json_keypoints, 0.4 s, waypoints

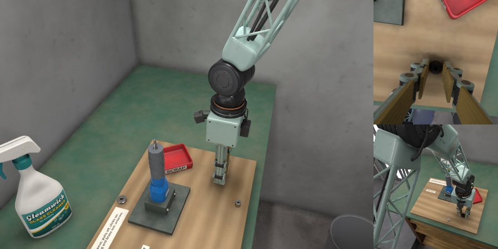R 659 -169 49, 1 0 -100, 0 -100 0, 28. Camera 555 454 727, 25 -74 -62, -95 -32 0
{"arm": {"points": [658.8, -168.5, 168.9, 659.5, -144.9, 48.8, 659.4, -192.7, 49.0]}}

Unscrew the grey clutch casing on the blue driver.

{"arm": {"points": [659.2, -168.9, 168.0, 659.2, -135.3, 48.0, 659.2, -202.5, 48.0]}}
